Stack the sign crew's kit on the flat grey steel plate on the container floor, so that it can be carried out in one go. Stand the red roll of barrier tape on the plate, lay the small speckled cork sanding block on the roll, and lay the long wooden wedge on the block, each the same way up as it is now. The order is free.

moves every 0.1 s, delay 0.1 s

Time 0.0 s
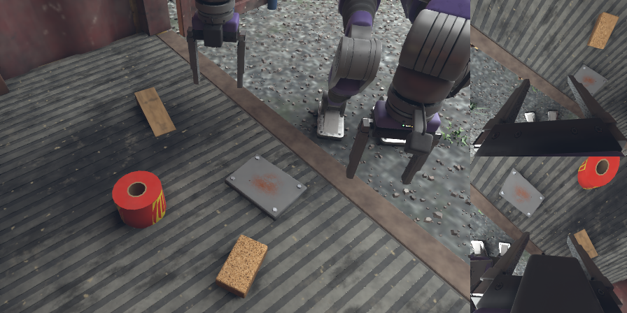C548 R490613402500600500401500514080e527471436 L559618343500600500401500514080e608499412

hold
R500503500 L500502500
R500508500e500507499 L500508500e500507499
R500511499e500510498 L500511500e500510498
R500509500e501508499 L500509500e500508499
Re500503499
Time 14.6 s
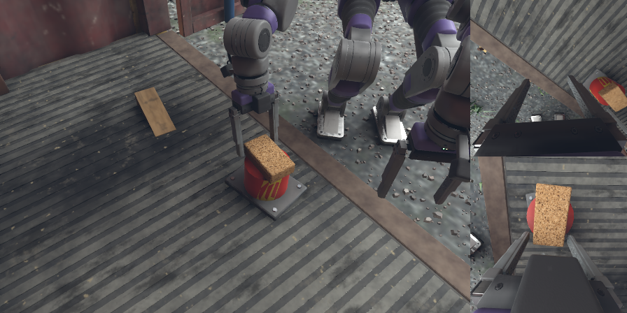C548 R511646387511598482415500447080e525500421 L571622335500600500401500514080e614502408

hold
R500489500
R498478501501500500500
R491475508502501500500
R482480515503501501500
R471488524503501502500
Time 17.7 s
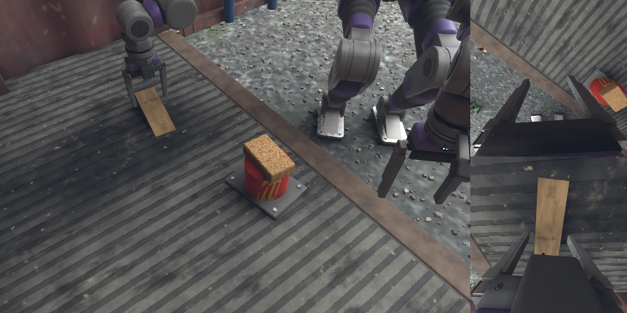C548 R438662447495599509412500452080e489520451 L571622335500600500401500514080e614502408

R501520500
R501515500
R500508500
hold
hold
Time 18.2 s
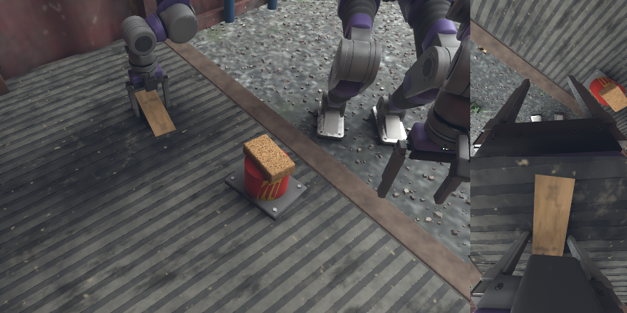C548 R438670447495599509412500452080e488529451 L571622335500600500401500514080e614502408

R500499500500500500460
R500500500500500500460
R500500500500500500460
R500500500500500500460
R500500500500500500490
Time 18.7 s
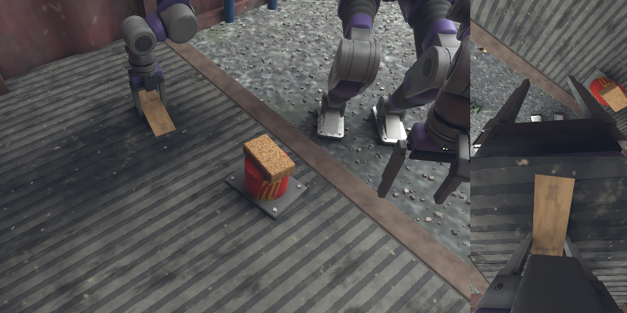C548 R438670447495599509412500452060e488529451 L571622335500600500401500514080e614502408

R500500500500500500490
R500500500500500500490
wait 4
R501486498
R503471494
R510462484
R517459474500499500500
R524463466
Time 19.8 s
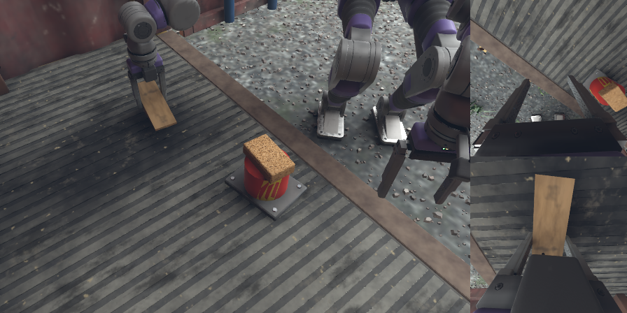C548 R442655441495599509413500451060e492514447 L571622335500600500401500514080e614502408

R528470462
R531476461500499500500
R534479461
R537482460
R538484461
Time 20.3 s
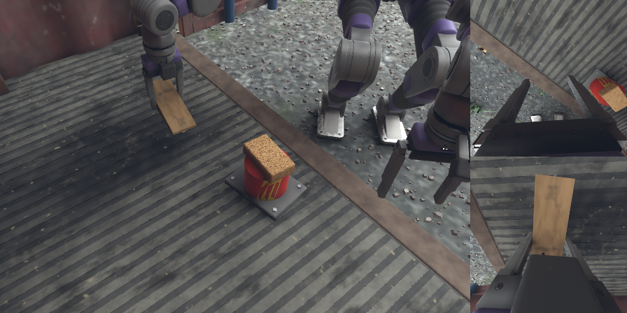C548 R458643422494599509413500450060e502502438 L571622335500600500401500514080e614502408

R539486462500499499500
R540488463
R542489464500499500500
R543490465
R544491467499499500500
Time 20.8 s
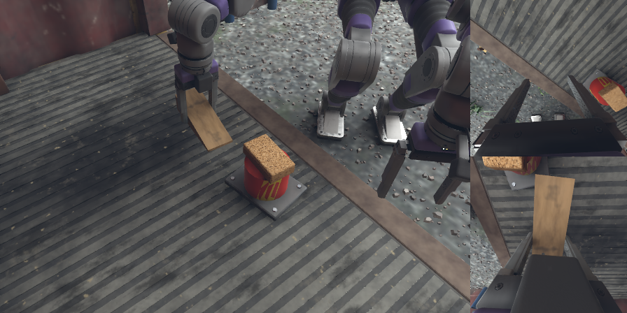C548 R480637402495599510414500449060e517494429 L571622335500600500401500514080e614502408

R545492468
R547493469
R548495471500499499500
R545497475
R539499480500499500500
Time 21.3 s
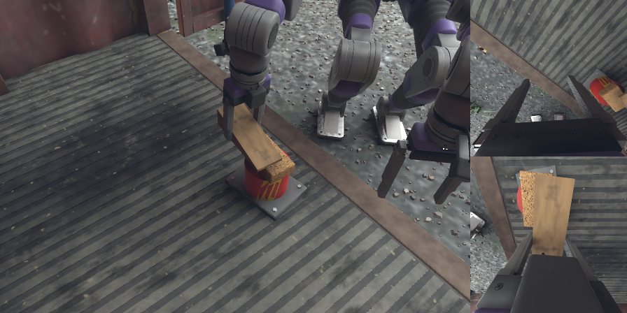C548 R505633386495599509415500448060e531490423 L571622335500600500401500514080e614502408

R528502487
R518504492
R509503496
hold
hold
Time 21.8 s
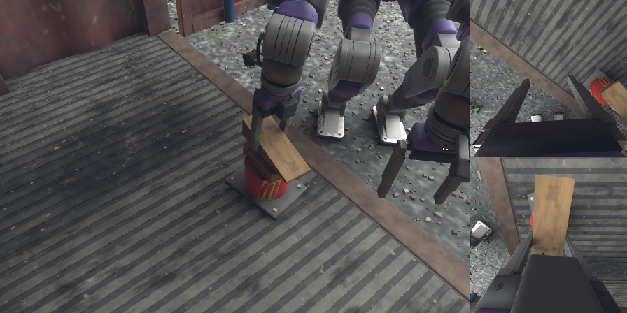C548 R516634380494599509415500447060e538491420 L571622335500600500401500514080e614502408

hold
R499507500
R499513500
R499513500
R500509500500500500520
R500505500
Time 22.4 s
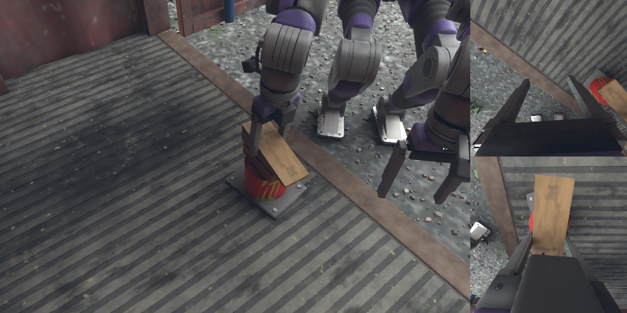C548 R515639380495599509415500447060e538496418 L571622335500600500401500514080e614502408

hold
hold
hold
hold
hold
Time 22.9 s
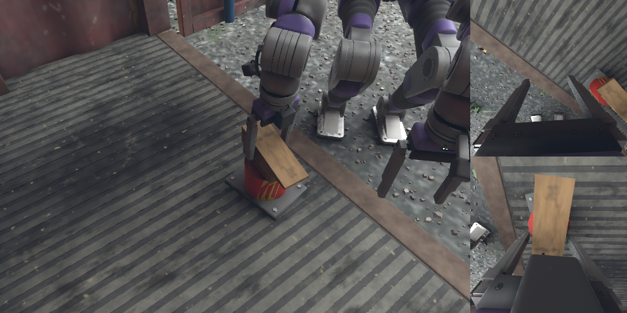C548 R515640380495599509415500447080e537496418 L571622335500600500401500514080e614502408

hold
R500488500
R501476501
R502465505
R504459509
R507459518
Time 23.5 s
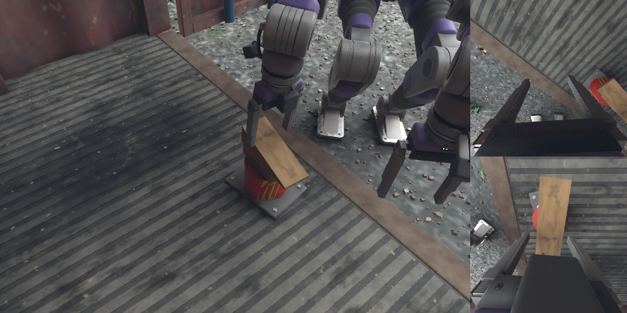C548 R516626382495599509415500447080e540483423 L571622335500600500401500514080e614502408

R510464526
R511472528
R510479525
R508486519
R505491512
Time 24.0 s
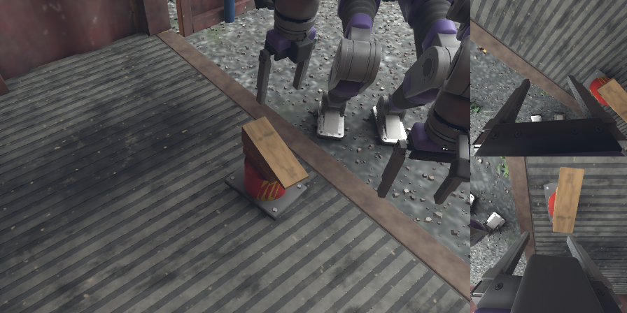C548 R521613394494599509415500447080e543470432 L571622335500600500401500514080e614502408

R503496506
R501499502
hold
hold
hold
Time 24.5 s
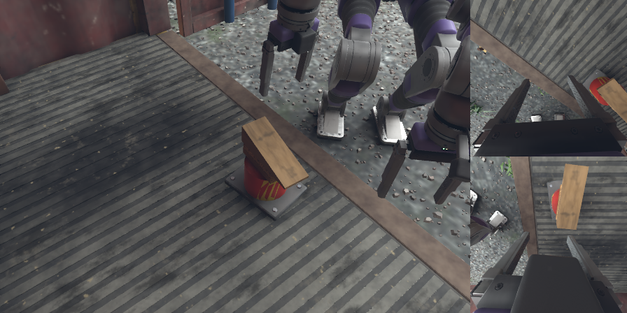C548 R522611397494599509415500447080e544467435 L571622335500600500401500514080e614502408

hold
hold
hold
hold
hold
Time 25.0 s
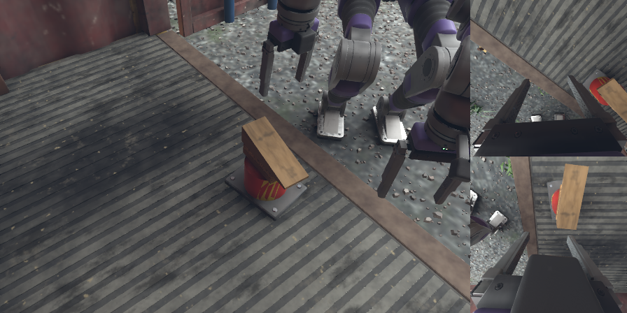C548 R522611397494599509415500447080e544467435 L571622335500600500401500514080e614502408

done
